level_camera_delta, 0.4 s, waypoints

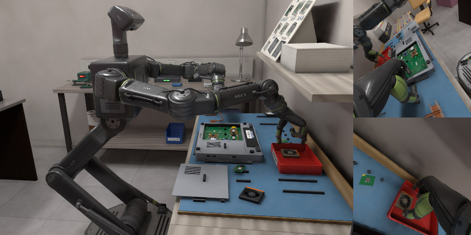R 404 415 966, -1 100 0, 99 1 -15, 45, tips 15 6 125, 15 88 125, 6 44 74, -10 40 66, -22 39 60. L 173 404 1294, 0 100 -5, 2 5 100, 20, tips 16 -22 106, 17 -70 107, 7 -43 74, -10 -40 66, -21 -39 59. Base. Camera 485, -1 31 95, 100 3 0

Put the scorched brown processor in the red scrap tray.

R500500499t500500500i499500501m500500499r500500500l500500500 L467515340496514499502t500500501i500498501m500500501r500500501l500500501 B500500500
